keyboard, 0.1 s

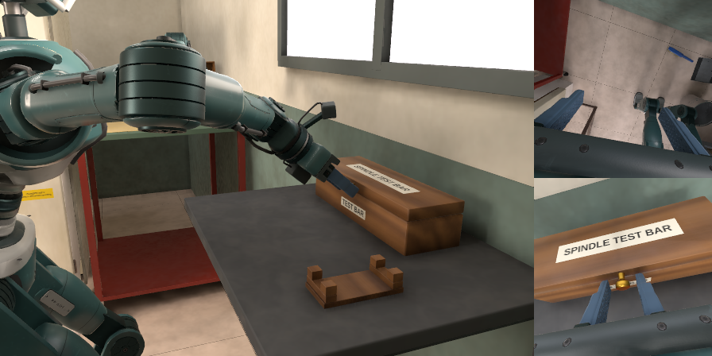R 143 256 798, 72 65 26, 34 0 -94, 37. L -271 205 1387, 0 100 0, 39 0 -92, 110. Base. Camera 328, 0 29 96, 100 1 0

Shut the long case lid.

R> z2
